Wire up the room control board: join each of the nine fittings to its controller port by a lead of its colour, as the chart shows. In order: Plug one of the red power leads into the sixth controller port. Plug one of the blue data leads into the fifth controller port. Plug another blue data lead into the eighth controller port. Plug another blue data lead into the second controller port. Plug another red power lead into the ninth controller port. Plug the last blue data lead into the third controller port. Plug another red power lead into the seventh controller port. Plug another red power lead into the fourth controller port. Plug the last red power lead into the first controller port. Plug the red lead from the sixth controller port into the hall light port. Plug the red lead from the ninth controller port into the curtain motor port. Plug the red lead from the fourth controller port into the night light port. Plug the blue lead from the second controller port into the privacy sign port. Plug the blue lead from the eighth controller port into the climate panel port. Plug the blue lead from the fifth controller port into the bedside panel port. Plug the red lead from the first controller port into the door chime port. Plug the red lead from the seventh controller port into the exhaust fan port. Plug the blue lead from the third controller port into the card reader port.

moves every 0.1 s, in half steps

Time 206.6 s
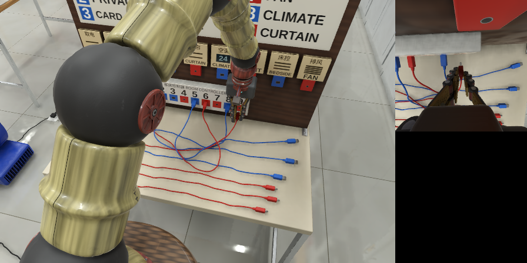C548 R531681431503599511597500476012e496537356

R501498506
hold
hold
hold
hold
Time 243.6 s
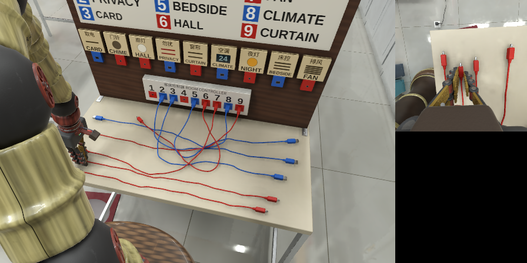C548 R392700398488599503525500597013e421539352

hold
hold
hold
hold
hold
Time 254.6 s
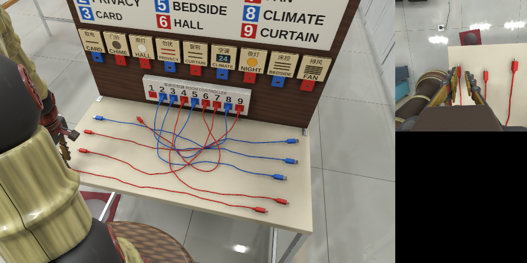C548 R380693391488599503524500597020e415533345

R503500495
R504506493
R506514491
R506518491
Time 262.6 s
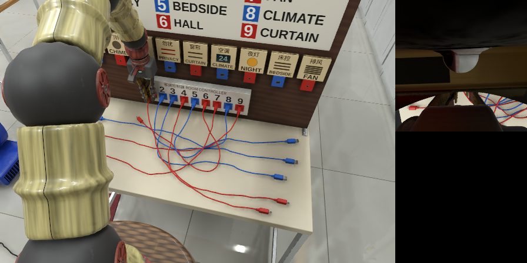C548 R447681459503599511597499476012e451545371

hold
R501496496500500500500
hold
hold
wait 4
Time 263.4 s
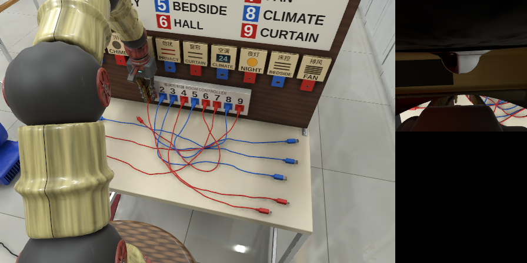C548 R447681459504599511597499476012e450544371

R501496496
hold
R501496496500500500510
R501496496500500500508
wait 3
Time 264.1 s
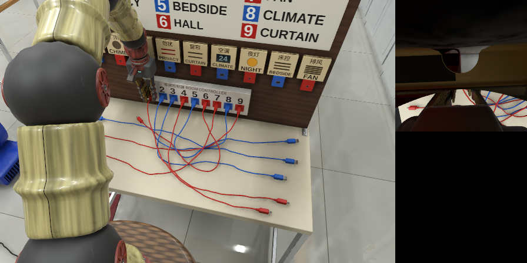C548 R447681459504599511597499476021e450544371

hold
R503494496
R501490494
R500482490500498502500
R497474487500492502500
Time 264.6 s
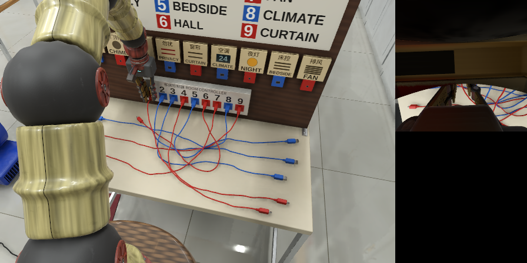C548 R447679458503599511597499477020e450543370

R493470484500486500500
R489470483500478500500
R486474479500472500500
R486478481500466500500
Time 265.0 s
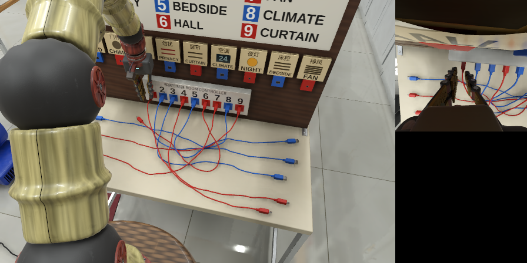C548 R445674455502599511600499491020e450538367

R484484480500464502500
R483490484500462502500
R482496486500462500500
R482504490500462500500
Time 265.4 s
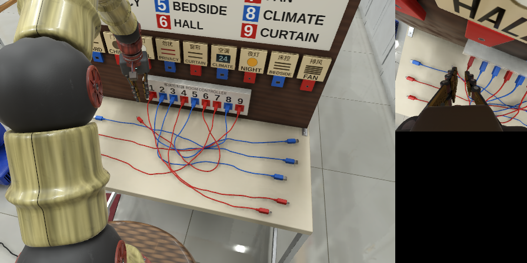C548 R441673452498599511598500519020e449535365

R481508494500462502500
R482512498500462502500
R482516500502464500500
R482522498502466500500
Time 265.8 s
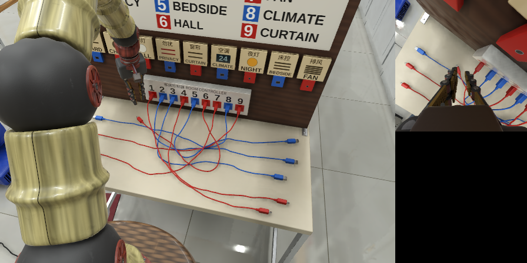C548 R436676452495599511589500545020e448537366

R484526499500468502500
R488536499500474502500
R492546498502482500500
R497552495502490500500
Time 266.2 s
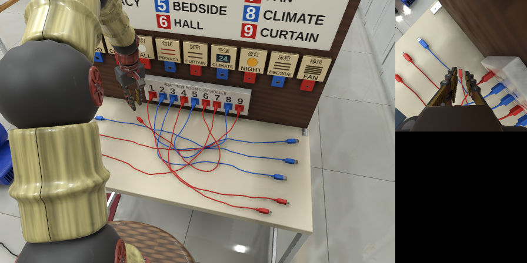C548 R433684452493599509579500561020e447543369

R498546498
R500532498
R501520496
hold
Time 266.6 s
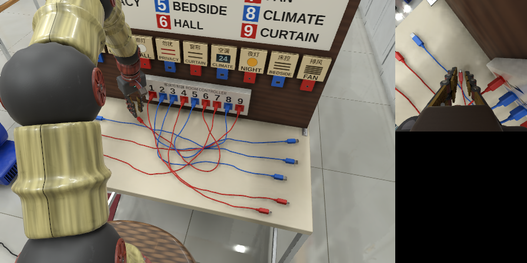C548 R433692452492599509578500563020e447549372

hold
hold
hold
R500502498500498500500
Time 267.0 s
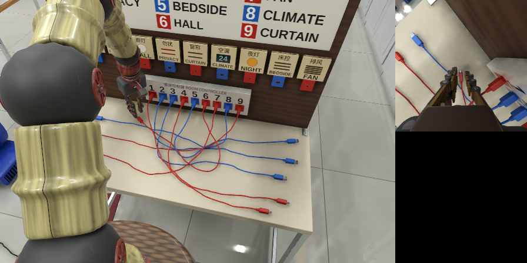C548 R433693452492599510578500563020e447549372

R501506496
R499514496500498500500
R499518496500498500500
R501520494500496500500
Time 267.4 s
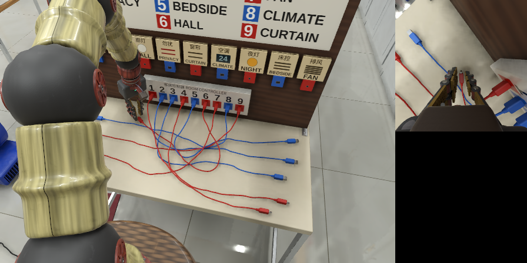C548 R433697452492599509577500564020e446551373

R504518493
R506512489
R509508488
R513500486
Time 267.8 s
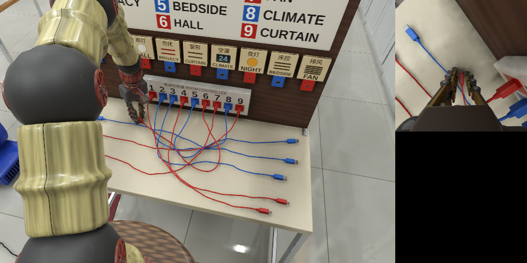C548 R434700450492599509576500565020e447553373

R514500482
R514500482
R514500484
R511500486
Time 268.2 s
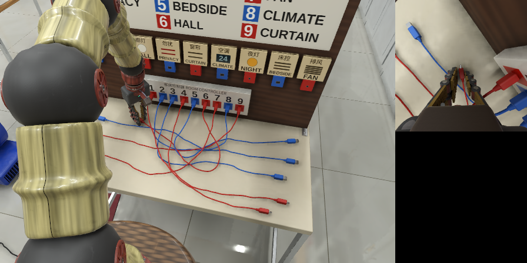C548 R436700448492599509576500565020e448552372

R508500489
hold
hold
R501500494500500500480
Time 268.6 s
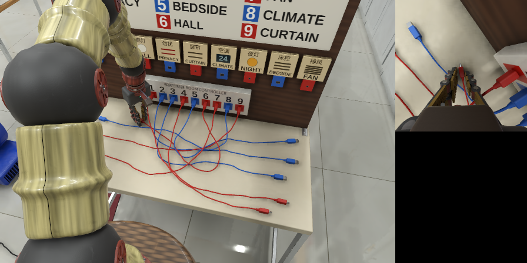C548 R436700447492599509576500565020e448551372

hold
hold
hold
hold
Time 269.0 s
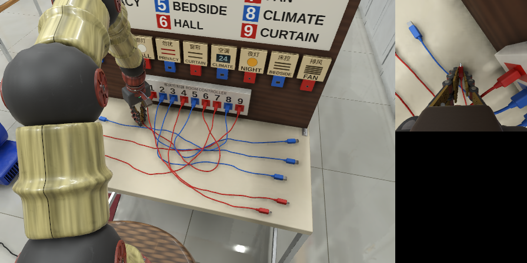C548 R437700447492599509576500565013e448551372

R502498498
hold
hold
hold
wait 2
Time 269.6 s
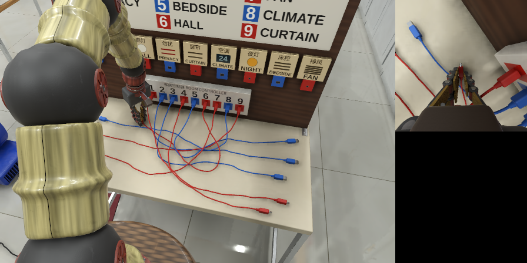C548 R437700447492599509576500565012e449551372

R503490496
R503478495500502500500
R504460493500508500500
R502444490500514500500
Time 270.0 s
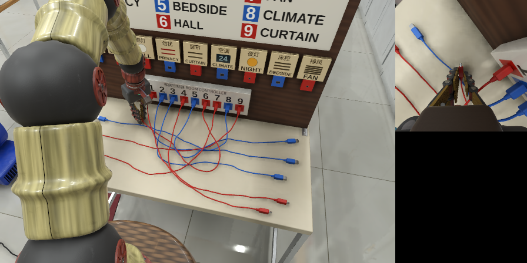C548 R437695446492599510579500562012e449548370

R501428488500522500500
R499418485500528500500
R499414485500534500500
R499414485498536500500
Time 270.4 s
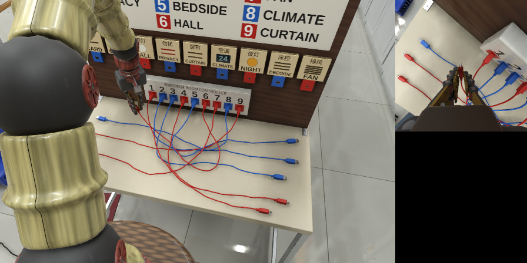C548 R437678443495599512590500543012e448535363

R499412487498538500500
R499412487498538500500
R499410487498538500500
R501412488498538500500
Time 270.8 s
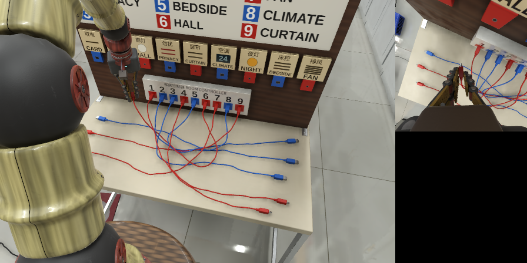C548 R436660441498599512599500517012e447524355

R503418495500538500500
R507428504500538502500
R512444523500536502500
R516464538498534500500
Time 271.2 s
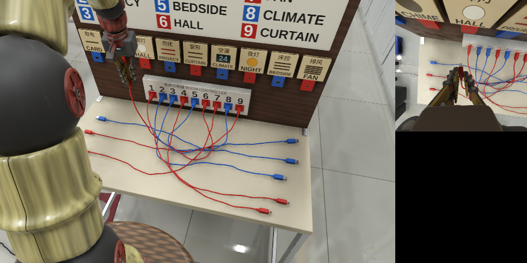C548 R437647443501599512599501490012e448517350

R519486553498530500500
R520498561500522500500
R519504557502512500500
R515502546502506498500
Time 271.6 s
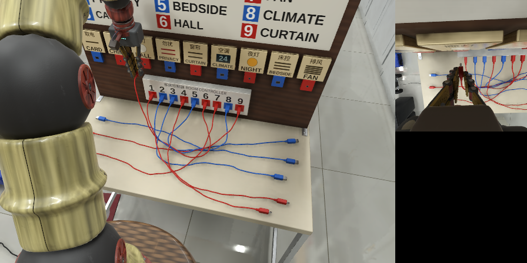C548 R441648456502599511597500476012e449524357

R512498529
R509498516
R505498505
hold
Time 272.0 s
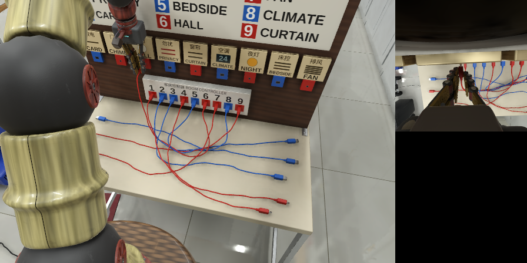C548 R442648460503599511597500476012e449527361

hold
R500496498
hold
R502496500
R504496503502500502500
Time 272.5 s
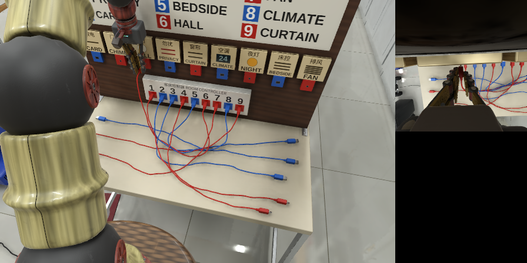C548 R442648461503599512597500476012e449527361

R503496505
R505496507
R505496507
R505496507
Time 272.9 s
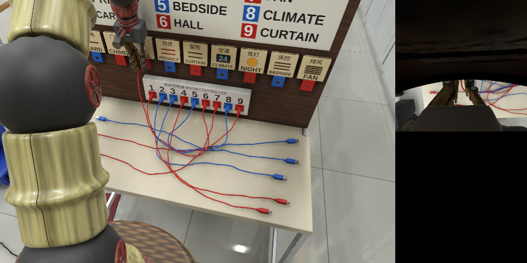C548 R443648463502599512597501476012e449528362

R505496507
R504496509
R505496513502500498500
R505496513504500499500
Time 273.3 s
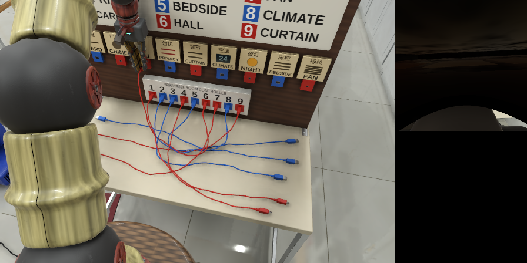C548 R443648464502599512597500476012e449530363

R507494516
R506494518506498499500
R508492522
R506492520506500499500
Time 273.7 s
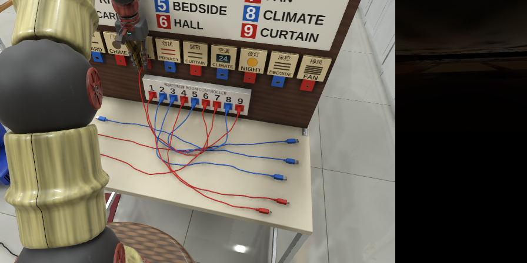C548 R443648465503599512597500476012e450531364

hold
R505492513
R504494509504500501500
R503496505502500500500
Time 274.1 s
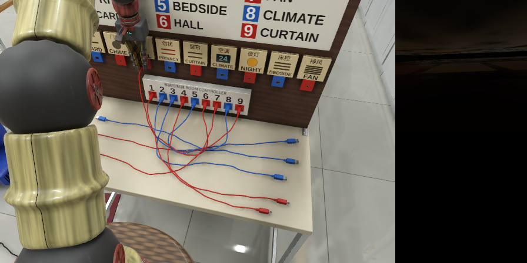C548 R443648465502599512597501476012e450532364

R502498500500500500500
R501500496
R499500494500500500500
hold
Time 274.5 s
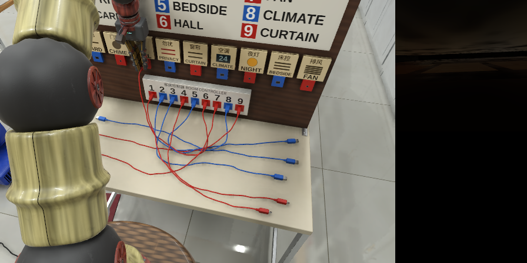C548 R443648465502599512597500476012e450531364

hold
R501494496500500500500
hold
hold
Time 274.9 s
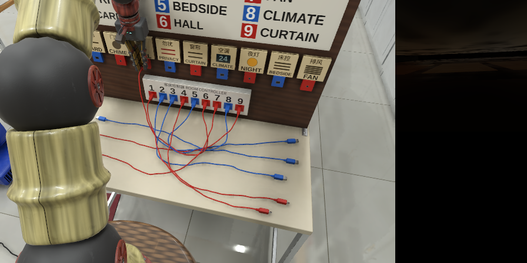C548 R443648465503599512597500476012e450530364

hold
R501496496500500500510
R501496496500500500508
hold
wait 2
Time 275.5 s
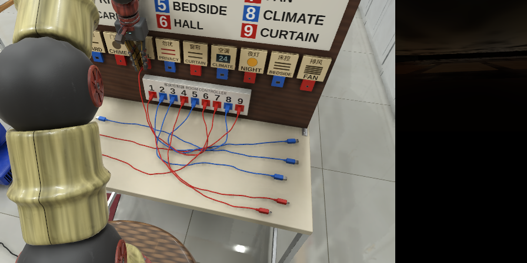C548 R443648465503599512597500476018e449530363

hold
R503496496
R501492494
R500486492
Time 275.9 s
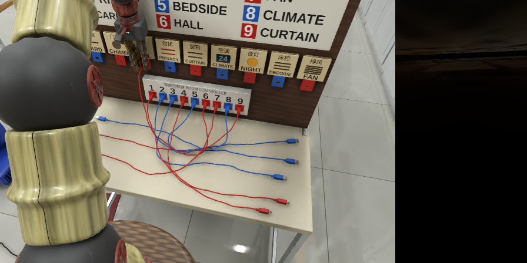C548 R443647465503599512597500476020e449530363

R493476484500496502500
R487468477500490502500
R476464468500482500500
R467470460500474500500
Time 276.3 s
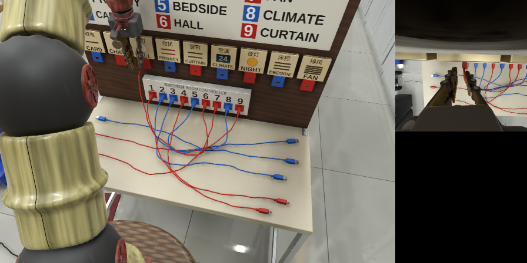C548 R439642459501599512599501486020e448525359

R460480455500468500500
R457490454498466500500
R456506456498464500500
R455518460500464500500
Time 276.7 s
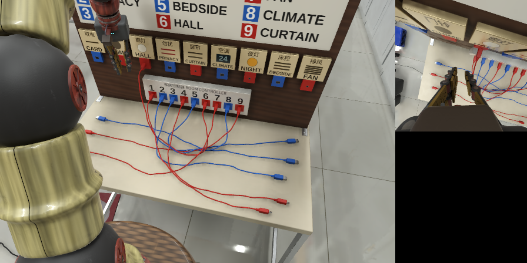C548 R430642450499599512599500511020e445520353

R455528462500464500500
R454534464500462502500
R454538466500462502500
R456540464500464500500
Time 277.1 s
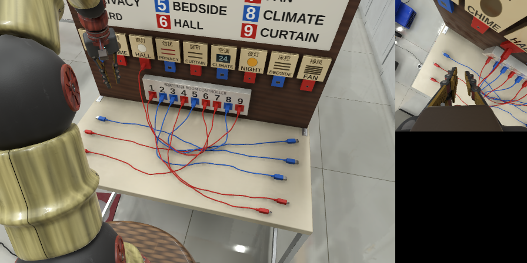C548 R421649444496599511594500535020e441520352

R454538464500464500500
R454538464500464502500
R454538464500464502500
R456540466502462502500
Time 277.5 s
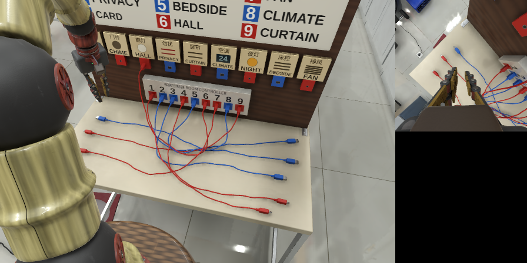C548 R409659436493599509579500561020e437522352

R456538468502462502500
R455542470500464500500
R457544481500464500500
R457546489500464502500
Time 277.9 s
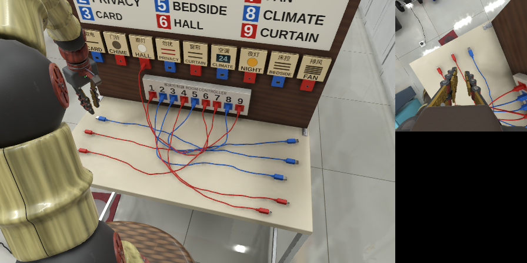C548 R401667432491599508562500578020e431527354

R462550498500464502500
R462554504502464502500
R466556505502466500500
R471558504502472500500
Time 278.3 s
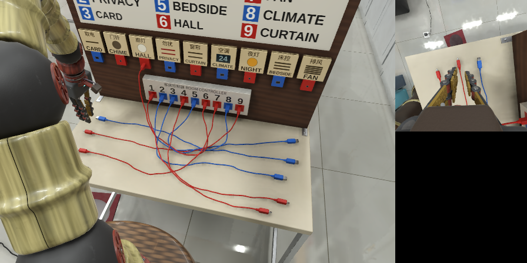C548 R392681433489599504537500593020e426537359

R479556502502480502500
R486552499502486502500
R494538499
R498524498500498500500
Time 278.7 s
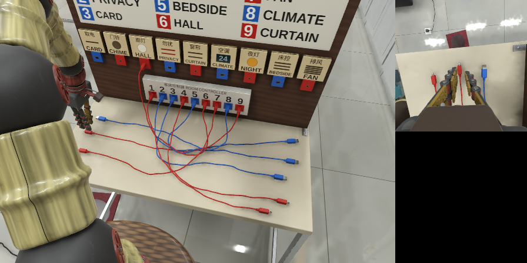C548 R389692433488599503529500596020e423545363

R500508498
hold
hold
hold
R503500496
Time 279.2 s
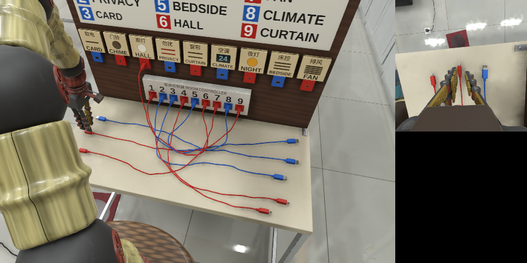C548 R389693433488599503529500596020e423547364

R503506495
R504514493502498500500
R502518492
R502520492
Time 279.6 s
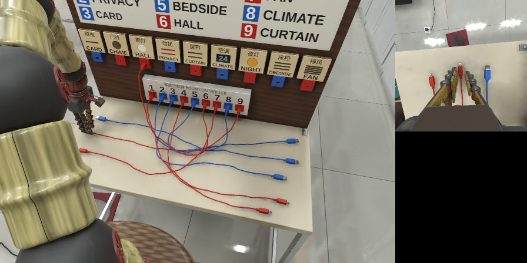C548 R389697432488599504528500596020e423548365

R501520494
R503514496
R503508496
hold
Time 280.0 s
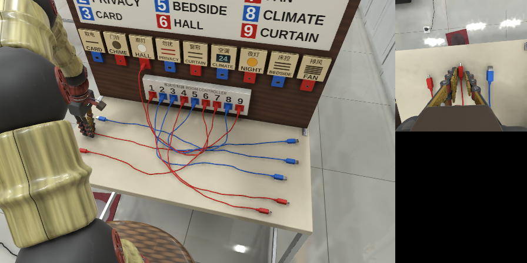C548 R389700432488599504529500596020e422551366

hold
R500496498500500500480
hold
hold
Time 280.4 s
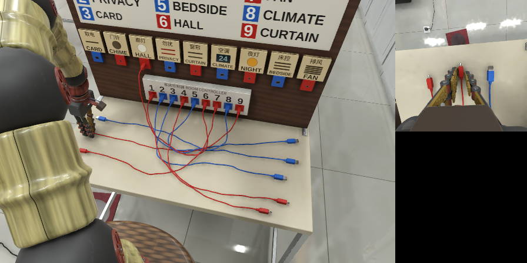C548 R389700432488599504529500596020e422551366

hold
hold
hold
hold
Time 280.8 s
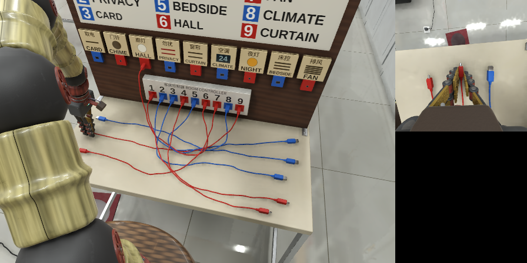C548 R389700432488599504529500596013e422551366

hold
hold
hold
R505486497
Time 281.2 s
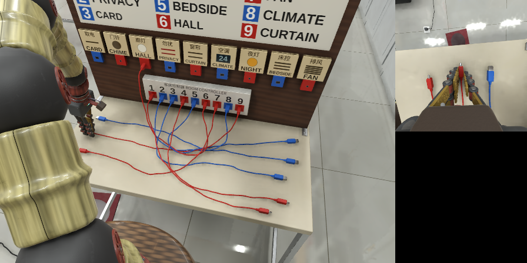C548 R389700432488599504529500596012e422551366

R509476496500502500500
R518460492500508500500
R527446487500514500500
R540424486500522500500
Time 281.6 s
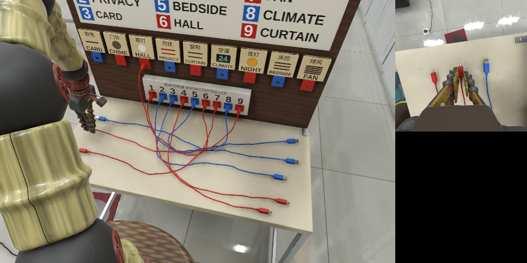C548 R392693431488599505534499594012e425545363

R551414480498530500500
R558410477498534500500
R562412478498536500500
R570418480498538500500
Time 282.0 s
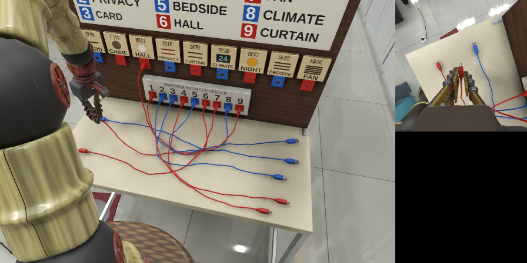C548 R404675427489599508555500583012e433529354

R578426480498538500500
R588438478498538500500
R595446477498538498500
R599452478498538498500
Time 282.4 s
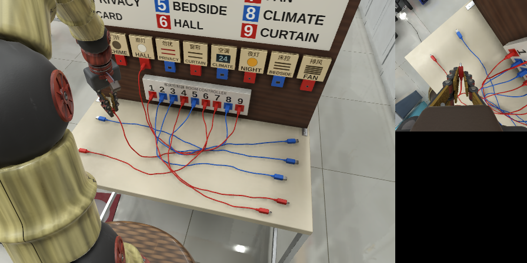C548 R424661422492599510578500562012e442517345

R601454478500538498500
R603454479500540498500
R603454479498540498500
R602456481498538500500
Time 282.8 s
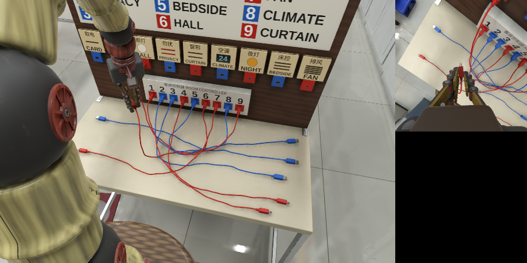C548 R442653418494599512591500541012e452509337

R601460487498538500500
R598468502498538498500
R596476520498538498500
R591486542498538498500
